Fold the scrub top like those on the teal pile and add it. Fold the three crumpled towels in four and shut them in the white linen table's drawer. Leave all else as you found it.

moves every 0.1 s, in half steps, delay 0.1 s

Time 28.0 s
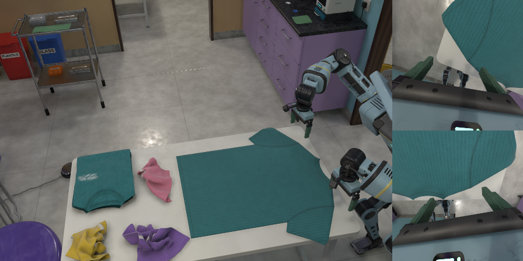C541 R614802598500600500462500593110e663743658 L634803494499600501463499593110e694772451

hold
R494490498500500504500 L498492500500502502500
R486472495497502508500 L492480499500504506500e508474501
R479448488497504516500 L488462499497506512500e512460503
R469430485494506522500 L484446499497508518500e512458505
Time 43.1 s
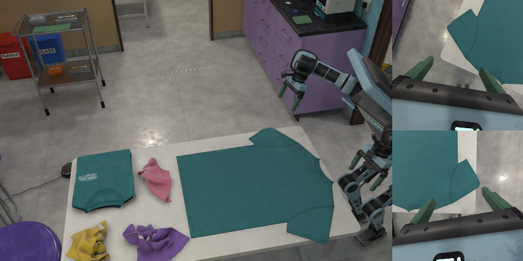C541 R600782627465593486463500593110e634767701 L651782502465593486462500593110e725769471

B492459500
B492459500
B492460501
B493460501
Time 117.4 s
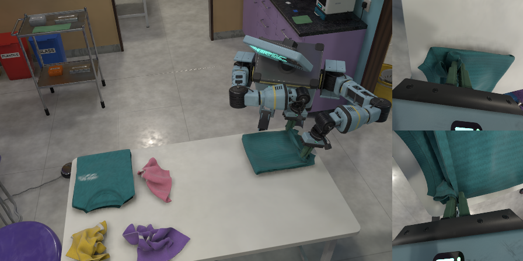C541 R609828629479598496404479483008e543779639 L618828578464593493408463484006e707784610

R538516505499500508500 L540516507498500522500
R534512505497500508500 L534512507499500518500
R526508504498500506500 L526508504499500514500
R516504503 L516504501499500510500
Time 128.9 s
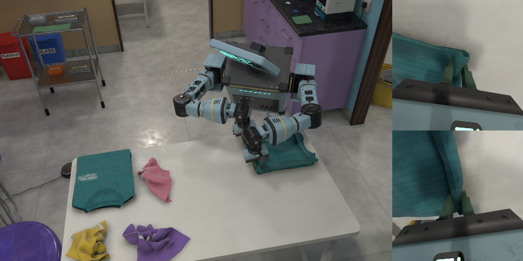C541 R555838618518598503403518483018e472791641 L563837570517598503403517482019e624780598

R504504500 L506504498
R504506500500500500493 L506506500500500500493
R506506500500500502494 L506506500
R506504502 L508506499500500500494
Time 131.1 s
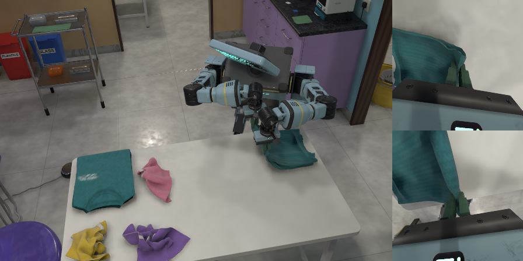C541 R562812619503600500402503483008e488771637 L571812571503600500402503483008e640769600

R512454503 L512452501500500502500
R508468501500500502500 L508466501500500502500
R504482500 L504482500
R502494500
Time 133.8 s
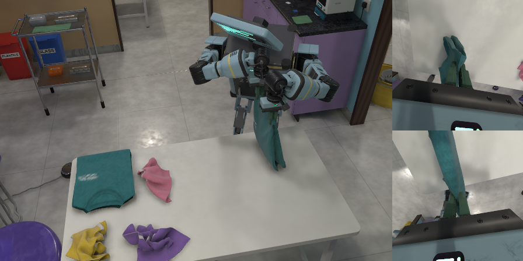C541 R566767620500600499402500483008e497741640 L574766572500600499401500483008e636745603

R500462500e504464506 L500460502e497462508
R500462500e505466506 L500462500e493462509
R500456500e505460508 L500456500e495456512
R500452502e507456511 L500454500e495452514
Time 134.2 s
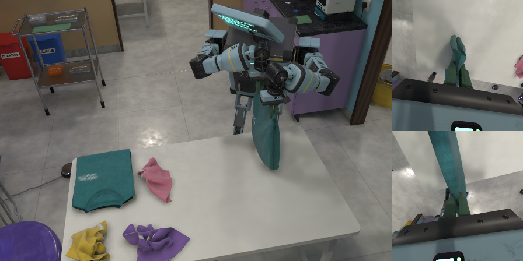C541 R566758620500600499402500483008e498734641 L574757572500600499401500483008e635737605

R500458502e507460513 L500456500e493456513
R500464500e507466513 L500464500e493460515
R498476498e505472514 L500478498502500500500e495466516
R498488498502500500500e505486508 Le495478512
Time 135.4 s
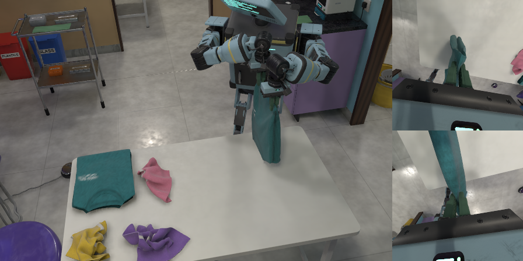C541 R566748620500600500402500483008e500725644 L574748572500600500401500483008e633726609

hold
hold
hold
hold
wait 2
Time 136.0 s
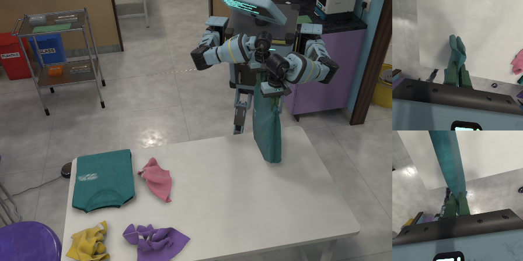C541 R566748620500600500402500483008e500725644 L574748572500600500401500483008e633726609

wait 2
R498500500
R492498497500496504500 L500498500498496504500
R484496497497492508500e494478505 L498496500497490508500e516494501
R478492494497488512500e489462511 L498494500497486512500
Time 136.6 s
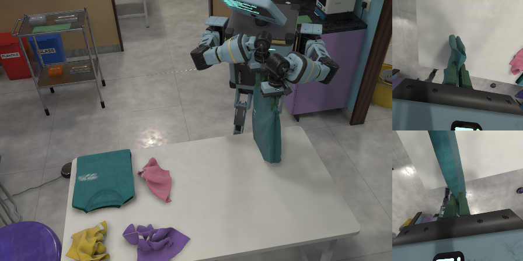C541 R565748619498600499402498481008e500724644 L574747572498600499402498481008e633726609

R471490492495484514500e487458513 L498490500495484514500
R467492489495482516500e489458513 L498494500495482516500
R467488489495480516500e487454517 L496490498495480518500
R467490489495480516500e486454519 L498492500495480516500
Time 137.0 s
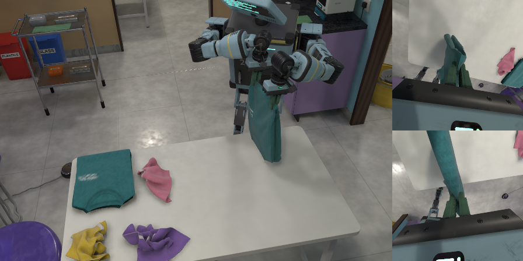C541 R558746617488599495406487469008e497716647 L573746572488599495406487469008e638726609

R467490489495482516500e490454519 L498490500495482516500
R467490489495482518500e490460519 L498488500495482518500
R469490489495482518500e492460519 L498492498495482518500
R469490487493482515500e492460521 L498490500493482515500
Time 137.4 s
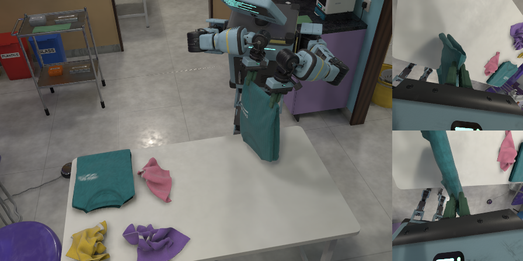C541 R551744615478597488413475457008e494707651 L573744571478597488413475457008e644728609

R469488485491482513500e490460523 L496490502493482515500
R469490485491482513500e488462525 L494490502491480515500
R471492486489482513500e488462527 L496494502489480513500
R471488484489480515500e492464525 L496490504489482513500
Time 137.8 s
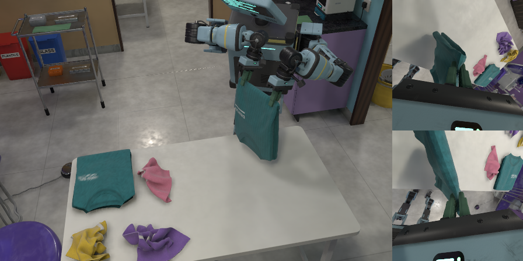C541 R545742611470593479423463448008e492699656 L572742571470593478423463448008e649730609

R471490484489480515500e488476521 L496492504489482513500
R471490484489482513500 L496490504489482513500
R471490484489482513500 L496490504489482513500
R471490484489482513500 L496488504489482515500
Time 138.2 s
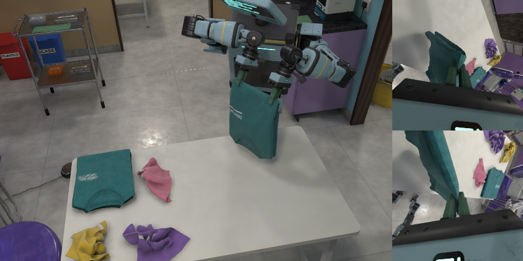C541 R539741608465587466435451442008e489693660 L571740572465587466435451442008e653732610

R471490484489482513500 L498490504489480515500
R473490484489482513500 L498490504489480513500
R473490484489480513500 L496490504489482513500e510498503
R473490482487480511500 L494492504487482511500e508496503
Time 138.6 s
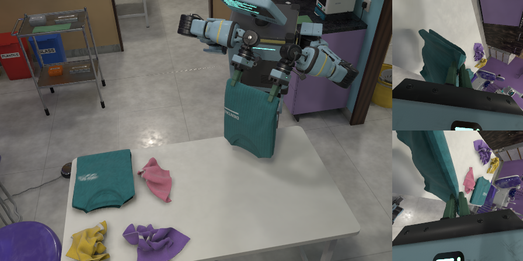C541 R533739604463581454448441438008e485693663 L570738573462580454449440438008e656733610

R474490480485482511500 L492492505485482509500
R476492480485482509500 L491492507485482507500
R476492480485482509500e463514513 L491490507485480509500
R476492480485482509500 L491490507483480509500
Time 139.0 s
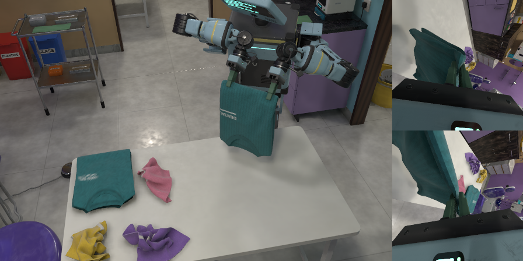C541 R528737599465572441461431439008e479693666 L569737574465572441461431439008e656733610

R476492478485480509500 L489492509483482509500
R476492480485480509500 L491492509485482509500
R475492482483482507500 L491490507485480507500
R476492480483482507500 L491490507485480507500
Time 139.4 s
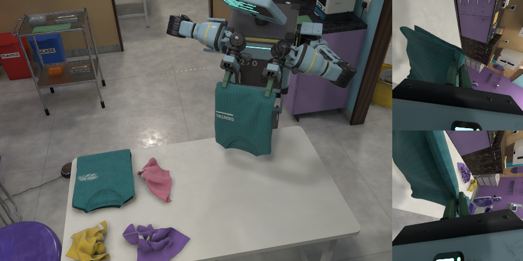C541 R523735595470563428474422442008e471696669 L567735576470563428474422443008e654732610

R478492480485482509500 L491490509485482509500
R481492484487486507500 L495492508487486507500
R487494491492490505500 L498494506490488505500
R492496495496494504500
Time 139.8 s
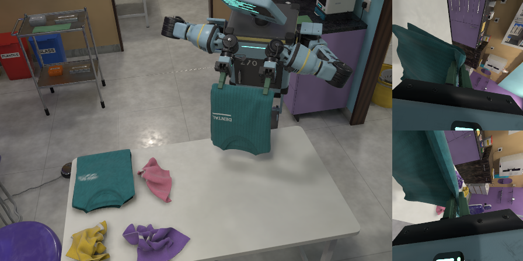C541 R518733591476554419484416448008e465699673 L565733577476554419485416448008e649732609

hold
hold
hold
hold
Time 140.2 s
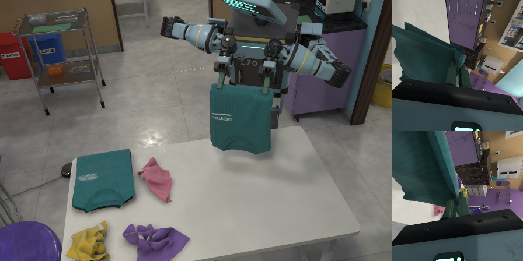C541 R518733591477553418486415449008e463699674 L565733578477553418487415449008e648732609

hold
hold
B500499500
B500497501
B501495502
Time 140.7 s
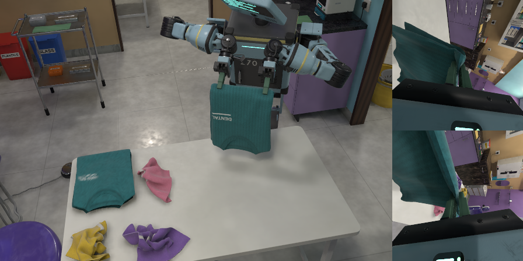C541 R518733591477553418486415449008e463699674 L565733578477553418487415449008e648732609

B501494502
B501492502
R500500500 B501490503
B502488504
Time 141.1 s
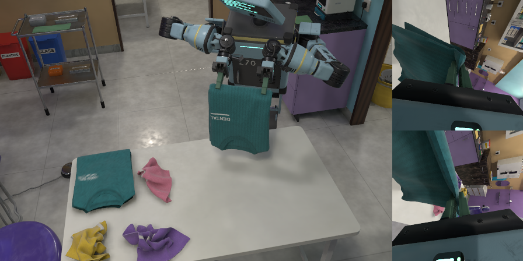C541 R516733591478553418486415449008e461699673 L563733578478553418487415449008e646732610

B502487504
B502485504
B502484504
B502482505
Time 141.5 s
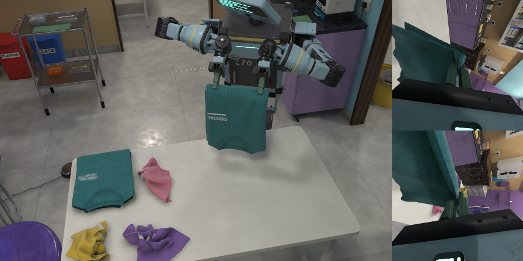C541 R512733591479553418487415449008e456699673 L559733578479553418487415449008e642732611

B503481506
B503479507
B503478507
B503476507
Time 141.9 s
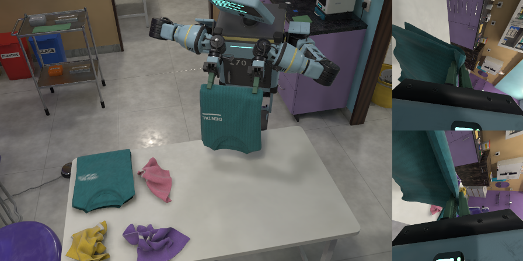C541 R506733591480553418488415448008e448699672 L554733579480553417488415449008e635732614

B504474507
B504473507
B504472508
B504471509
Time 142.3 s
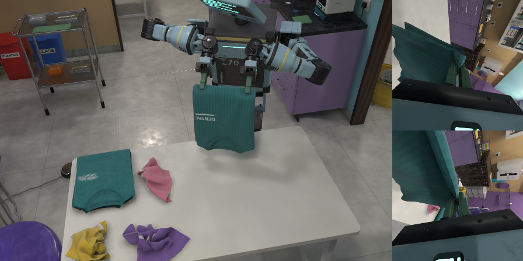C541 R498733591482553417489415448008e438699670 L546733580482553417489415448008e627732616

B505470509
B505469509
B505467510
B505466510
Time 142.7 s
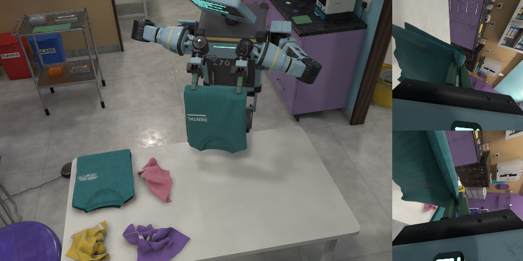C541 R488733590484553417490415448008e427699668 L536733581484553416491415448008e616732619

B505466510
B505465510
B505464511
B505463511
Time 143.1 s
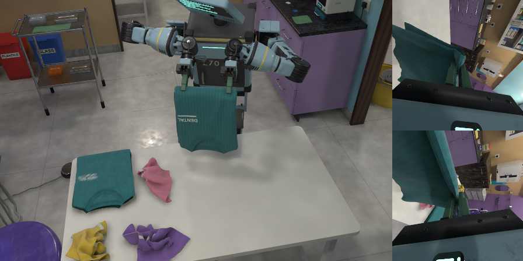C541 R478733589487553416492415448008e414699665 L526733581487553416492415448008e605732622

B505462511
B506461511
B506461512
B506460512
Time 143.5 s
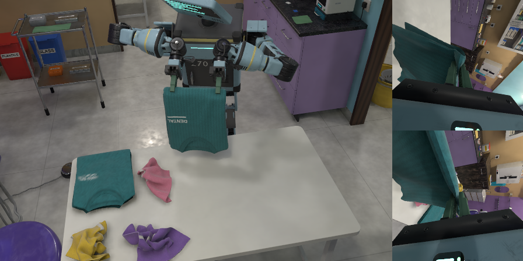C541 R467733588489553416493415447008e399699662 L516733582489553416494415448008e592732625

B506459512
B506459512
B506459512
B506459512
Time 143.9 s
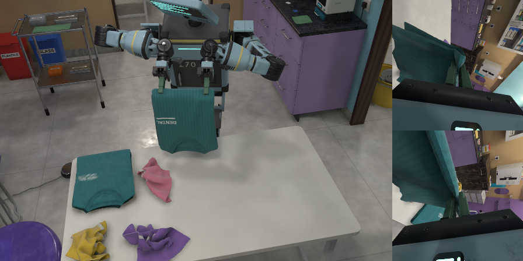C541 R453733586492553416495415447008e384699657 L501733581492553415496415448008e577732627

B506459512
B506459512
B506459512
B506458512
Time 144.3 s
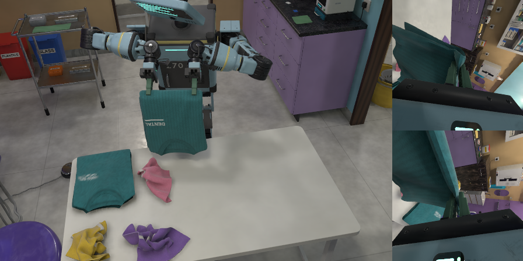C541 R440733583495553415497415447008e369699652 L489733581496553415498415447008e563732629

B506458512
B506458512
B506459512
B506459513
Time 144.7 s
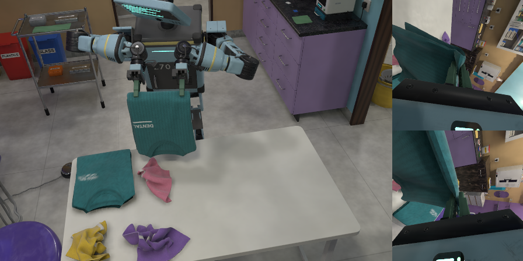C541 R427733580499553415499415447008e353699647 L476733580499553415500415447008e548732631

B506459512
B506460512
B506461512
B506461512
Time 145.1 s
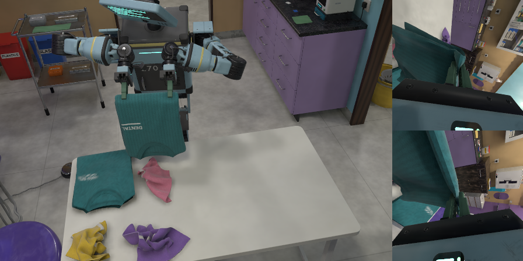C541 R416733577501553415501415447008e338699641 L465733578501553415501415447008e534732632

B506461511
B506462511
B506463511
B505464511
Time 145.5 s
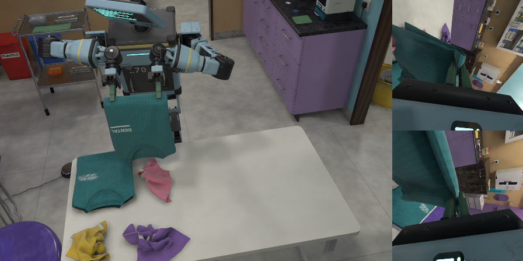C541 R404733574504553415503415447008e324699634 L453733576504553415503415447008e520732632

B505465510
B505466510
B505466510
B504467509
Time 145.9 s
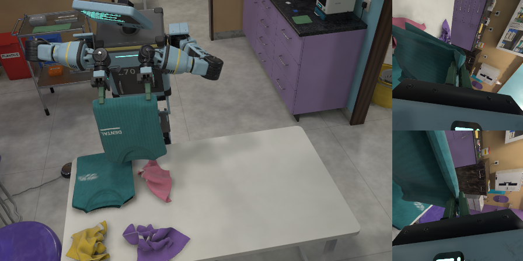C541 R394733570507553415505415447008e312699628 L442733574507553415505415448008e508732632

B504469509
B504470509
B505471509
B504472508
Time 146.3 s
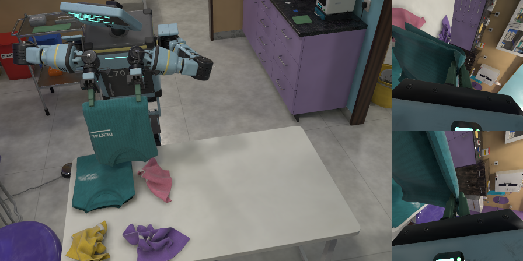C541 R384733567509553416506415447008e301699623 L432733572509553415506415448008e496732632

B504474508
B504475507
B503477507
B503478506
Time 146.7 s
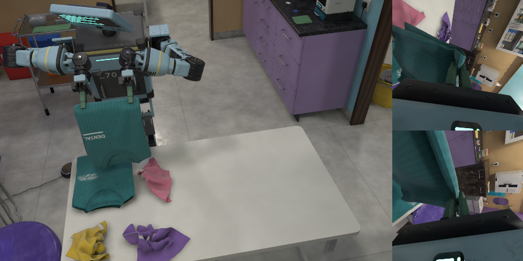C541 R375733563512553416507415448008e292699617 L423733570512553416508415448008e487732631

B503479506
B503481506
B502483505
B502484505
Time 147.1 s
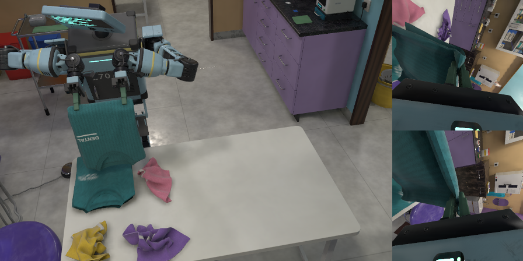C541 R369733560513553416508415448008e285699613 L417733568513553416509415448008e480732631

B502486504
B502487504
B502489503
B501491503
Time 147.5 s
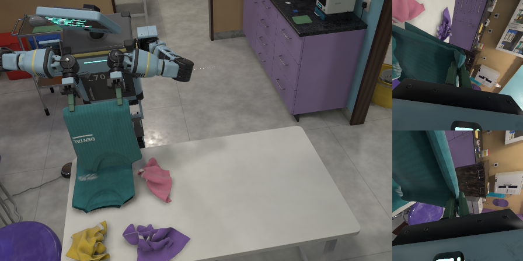C541 R365733559514553416509415448008e280699610 L413733567514553416509415448008e474732631

B501492502
B501494502
B501496501
B500497501
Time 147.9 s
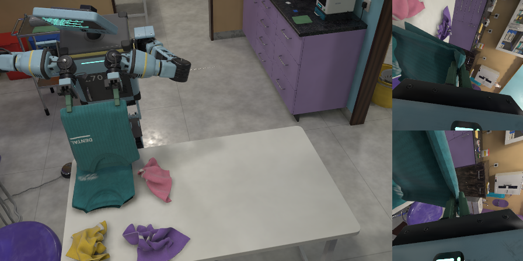C541 R362733558515553416509415448008e277699609 L410733566515553416510415448008e472732630

hold
hold
hold
hold
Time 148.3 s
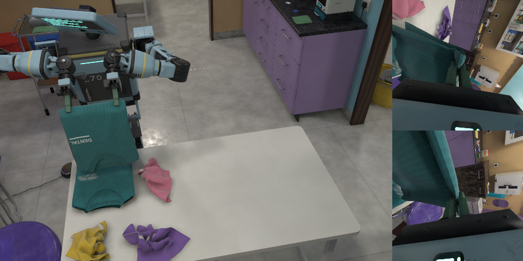C541 R362733557515553416509415448008e277699608 L410733566515553416510415448008e471732630

hold
hold
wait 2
L500500500
R500500500
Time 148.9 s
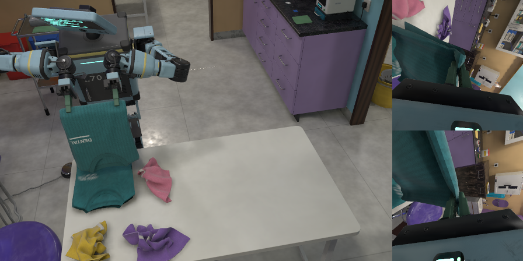C541 R362733557515553417510415448008e277699608 L410733566515553416510415448008e471732630

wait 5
R497502490 L499502490
R494504475 L496504476
R489506461 L491506461
R486506451 L488506451
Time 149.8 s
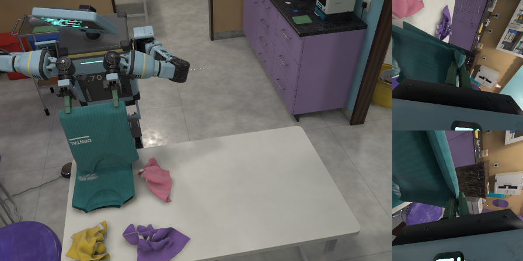C541 R362734555515553417510415448008e276700608 L409734564515553416510415448008e470732630

R486506447 L488506445
R488506447 L488506445500502500500e479498488
R488506447 L490506445
R486506447500502500500e502510494 L488506447
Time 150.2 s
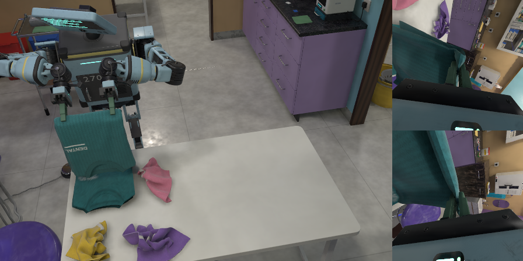C541 R359735544515553417509415448008e275704606 L407735552515553417510415448008e465733627

R486506447e504508494 L488506447
R488506447e507510493 L488506445
R488508447e507510493 L488508445
R488508447 L490508445
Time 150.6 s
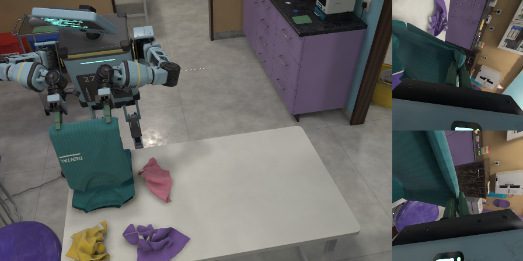C541 R357736532514554417509416447008e276706605 L405736540514553417509415448008e459733624

R494512449 L496512448
R502518450 L504518448498502500500
R508520448 L508522448
R508520448 L510522449500500500500
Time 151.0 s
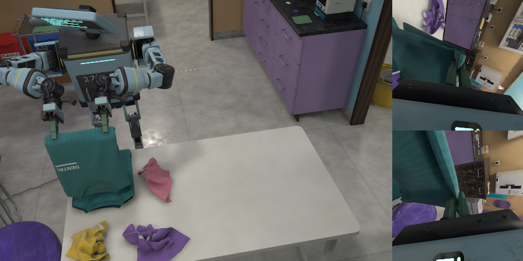C541 R356739521514554417509416447008e280709602 L404739529514553416509415448008e453734621

R506520448 L508520448e475500492
R504520450 L506518450e474498494
R505516460 L505514458
R504508472 L506510470
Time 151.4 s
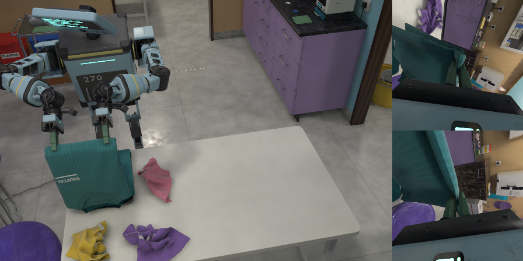C541 R358743511514554417509416447008e286714599 L406743519514553417509415447008e447735619

R503506486 L505506486
R500500496
hold
L500500500
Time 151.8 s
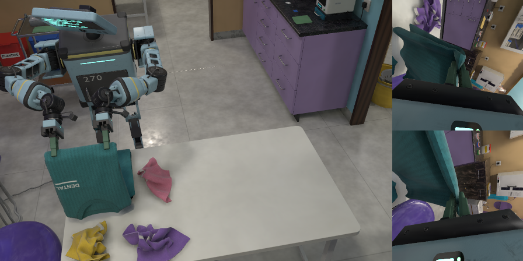C541 R359745506514554417509416447008e289716598 L407745514514553416509415448008e445735619

hold
hold
hold
hold
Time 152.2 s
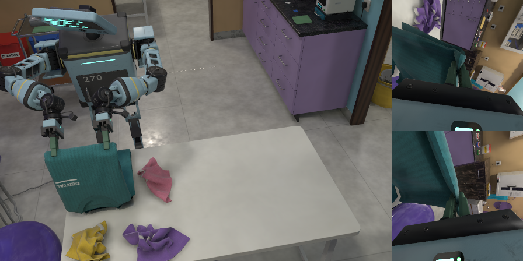C541 R359745506514553417509415447008e289716598 L407745514514553416509415448008e445735619

hold
hold
hold
hold
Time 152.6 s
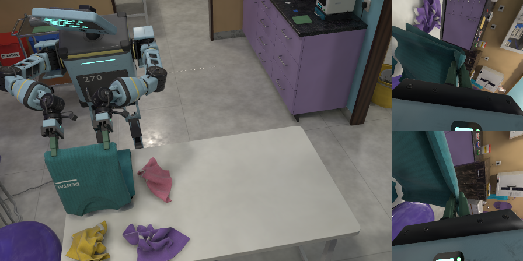C541 R359745506514553417509415447008e289716598 L407745514514553416509415448008e445735619

hold
hold
hold
hold
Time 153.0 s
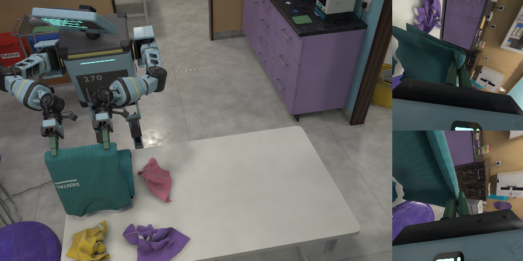C541 R359745506514553417509415447008e289716598 L407745514514553416509415448008e445735619

hold
hold
R504500500 L504500500
R508500501 L508500503
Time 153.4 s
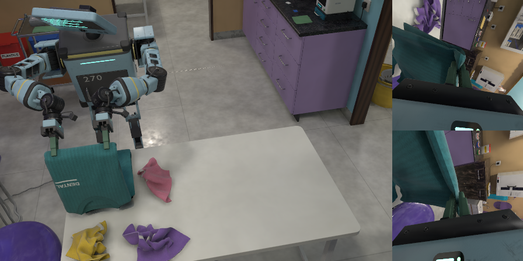C541 R359745506514553417509415447008e289716598 L407745514514553416509415448008e445735619

R512502503 L514500503
R514502505 L518502505
R513506509 L515506509
R511510515 L511512515
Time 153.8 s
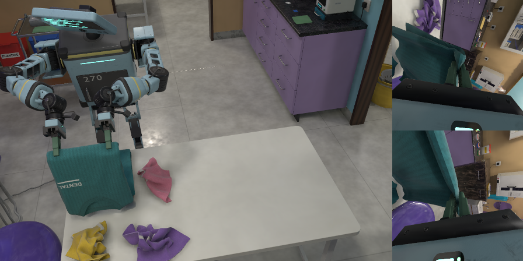C541 R361746507515553417509415447008e291716598 L409745515514553416509415448008e447736619

R504522524e490496503 L504522524
R497532534 L497532534
R493536540 L497536540
R493538542 L495538542e529520510
